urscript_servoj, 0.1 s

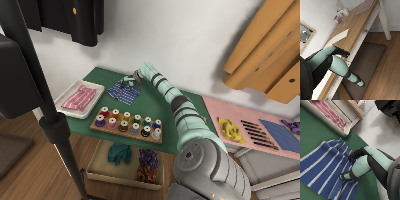R joints 44 69 -7 57 108 -73 -17, 611 -559 28, 1 1 -100, 96 29 2, 53, tips 13 7 105, 19 72 107, 3 73 106. L joints 90 63 -55 95 88 -97 90, 666 220 169, 0 0 -100, -99 -16 0, 81, tips 13 10 103, 18 -89 104, 3 -89 105. Torso joints 111. Base. Head -55 30. Camera 213 -75 498, 31 -71 -63, -78 -57 26
servoj([0.7617, 1.2090, -0.1283, 0.9915, 1.8854, -1.2815, -0.2986]) # right
rq_move(87) # right
set_thumb([0.013, 0.007, 0.105]) # right
set_index([0.019, 0.072, 0.107]) # right
set_middle([0.003, 0.073, 0.106]) # right
servoj([1.5764, 1.1036, -0.9662, 1.6576, 1.5297, -1.7005, 1.5757]) # left
rq_move(0) # left
set_thumb([0.013, 0.010, 0.103]) # left
set_index([0.018, -0.089, 0.104]) # left
set_middle([0.003, -0.089, 0.105]) # left
set_torso([0.111])
set_base([0.000, 0.000, 0.0000])
set_head([-0.9609, 0.5225])

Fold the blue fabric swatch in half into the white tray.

servoj([0.7740, 1.2251, -0.1288, 0.9985, 1.8969, -1.3045, -0.2772]) # right
rq_move(45) # right
set_thumb([0.012, 0.000, 0.105]) # right
set_index([0.018, 0.079, 0.106]) # right
set_middle([0.003, 0.079, 0.105]) # right
servoj([1.5753, 1.1022, -0.9666, 1.6554, 1.5286, -1.6992, 1.5742]) # left
set_base([0.000, 0.000, -0.0007])
